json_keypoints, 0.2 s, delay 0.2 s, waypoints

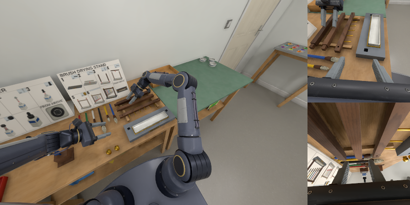R 597 -79 932, -8 75 -65, -99 -11 0, 45. L 396 101 978, 24 -78 -57, -97 -23 -10, 64. Base. Camera 45 -32 1503, 60 -27 -75, -41 -91 0
{"right": {"points": [607.0, -169.1, 1010.8, 629.2, -75.3, 932.4, 564.8, -82.3, 932.5]}, "left": {"points": [366.8, 195.5, 1046.7, 355.0, 91.9, 973.8, 436.7, 111.0, 982.2]}, "base": [0.0, 0.0, 0.000]}

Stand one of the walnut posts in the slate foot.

{"right": {"points": [608.1, -167.5, 1009.9, 630.3, -73.6, 931.5, 566.0, -80.8, 931.4]}, "left": {"points": [367.0, 195.7, 1047.1, 354.1, 92.3, 974.1, 436.0, 110.6, 982.5]}, "base": [0.9, -0.8, -0.001]}
